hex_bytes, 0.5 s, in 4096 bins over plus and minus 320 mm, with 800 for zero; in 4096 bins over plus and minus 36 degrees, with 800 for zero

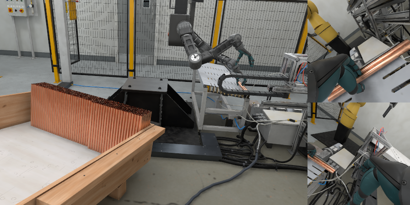R 732 378 1799, 0 100 0, 100 0 -9, 96, tips 15 -12 123, 21 106 124, 4 106 125, -13 107 122. L 862 634 2103, 1 100 1, -100 1 8, 29, tips 15 -24 124, 21 -68 125, 4 -69 125, -12 -70 122. Base. Camera 1145, 2 38 93, 100 -4 0

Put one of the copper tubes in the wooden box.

80080080080080080000080080080080080080080080080080080080083A81C8137E57FD800B07800800800800800800800800800800800800800800800
